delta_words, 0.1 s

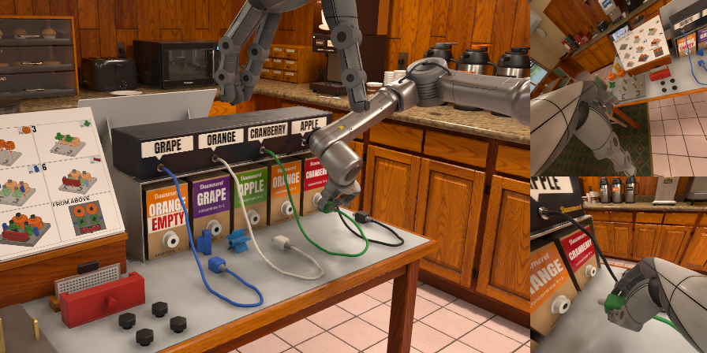R 177 486 1403, -39 82 42, 74 1 67, 23, tips 15 30 134, 26 70 135, 8 70 136, -10 44 65. L 34 72 532, 0 100 0, 93 0 -38, 104, tips 9 10 133, 25 -112 135, 7 -113 135, -11 -113 131. Base. Camera 580, 1 28 96, 100 -2 0

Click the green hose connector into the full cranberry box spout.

R right 31 up 38 near 9 cw 1 tipright 1 close 15t505541481i497480492m498478490r500501497 L right 0 tipaway 0 B500500500
